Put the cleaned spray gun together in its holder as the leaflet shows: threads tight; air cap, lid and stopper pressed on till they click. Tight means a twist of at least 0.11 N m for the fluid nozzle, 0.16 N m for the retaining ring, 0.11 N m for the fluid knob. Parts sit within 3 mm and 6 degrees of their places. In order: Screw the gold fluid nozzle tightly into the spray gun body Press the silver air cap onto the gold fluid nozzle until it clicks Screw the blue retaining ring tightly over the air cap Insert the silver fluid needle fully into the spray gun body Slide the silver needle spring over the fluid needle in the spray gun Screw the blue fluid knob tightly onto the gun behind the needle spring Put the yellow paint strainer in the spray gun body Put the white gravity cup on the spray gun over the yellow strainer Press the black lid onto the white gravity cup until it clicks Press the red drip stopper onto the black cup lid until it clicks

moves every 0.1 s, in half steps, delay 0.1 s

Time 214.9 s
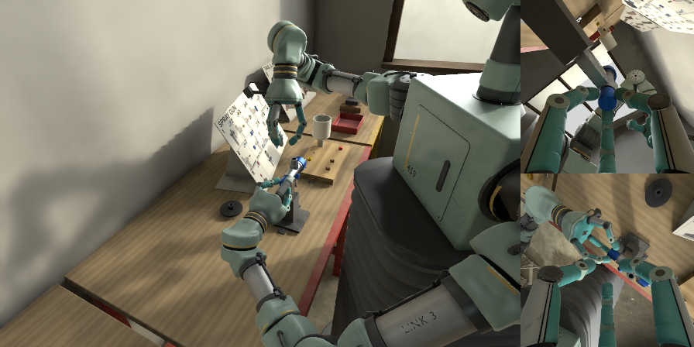C535 R514590418491592462543538582038t500473646i523514646m477513647e543572495 L514620409545501589411502545026t500521645i518490646m482490646e525621296

L502496497422498348500
L502496497423500351500
L504498497423500351500
L504498497423498351500
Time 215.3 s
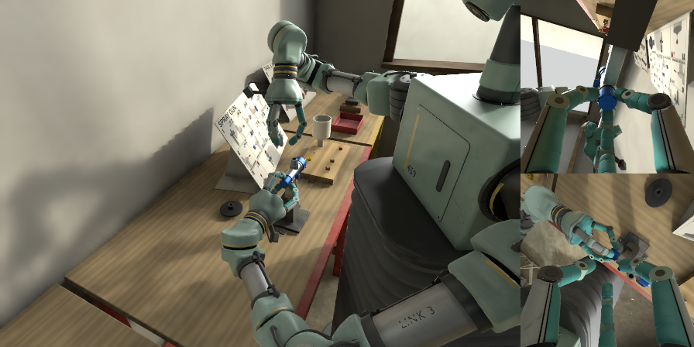C535 R514590418491592462543538582038t500473646i523514646m477513647e543572495 L514620409545501589443577528026t500521645i518490646m482490646e522616294

L503498499424498349500
L501496498424498349500
L502498497424498349500
L502498497423500351500
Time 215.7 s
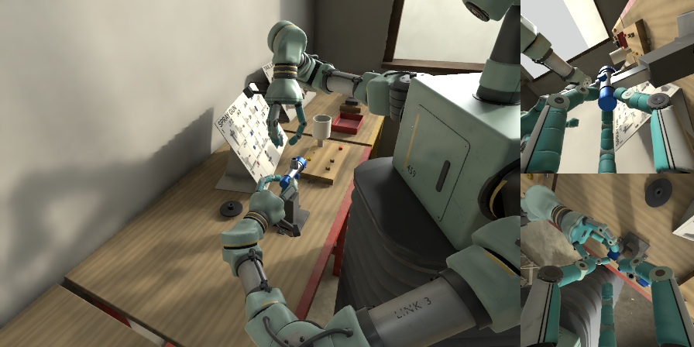C535 R514590418491592462543538582038t500473646i523514646m477513647e543572495 L515620409545500590515598492026t500521645i518489646m482490646e518609293

L502498497423500351500
L503496499423500351500
L503498499421498350500
L503498499421498350500
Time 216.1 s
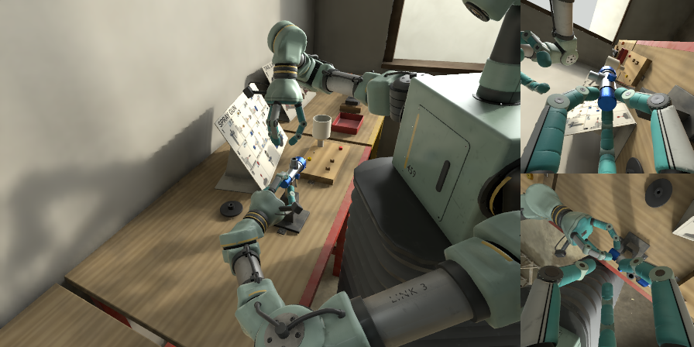C535 R514590418491592462543538582038t500473646i523514646m477513647e543572495 L515620409545501589577551461026t500521645i518489646m482490646e514601293

L502498497421498350500
L504496497424498349500m499500500e475422527
L504496497424498349500e474410543
L501498498426498358500e475406552
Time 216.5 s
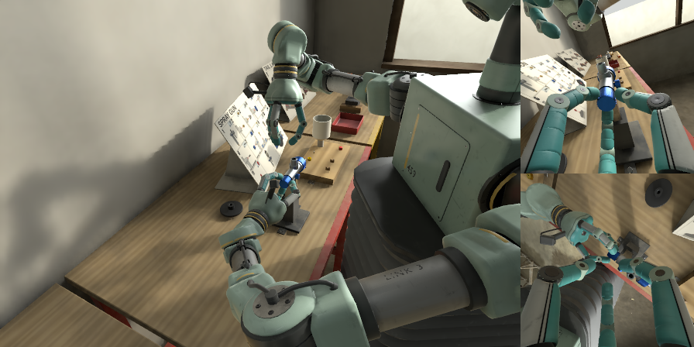C535 R514590418491592462543538582038t500473646i523514646m477513647e543572495 L515620409545501589584467458026t500521645i518490646m481490646e510591295

L499498497445498393500
Li500500499
hold
hold
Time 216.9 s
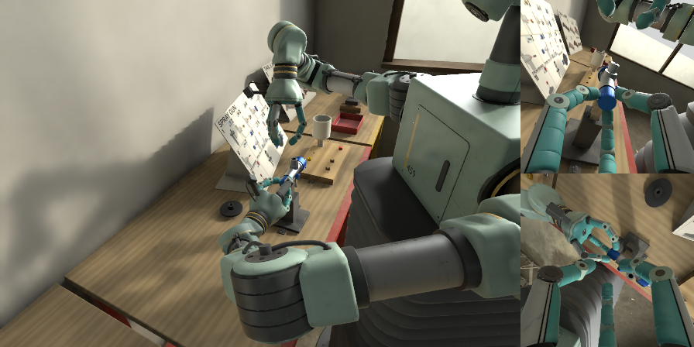C535 R514590419491592462543538582038t500473646i523514646m477513647e543572495 L514620409545501589553419474026t500521645i518490645m481490646e507579301

hold
hold
L504496500t500498501i499500502m503501501
L503496502500500500500
Lt500497501i498501501m504502500
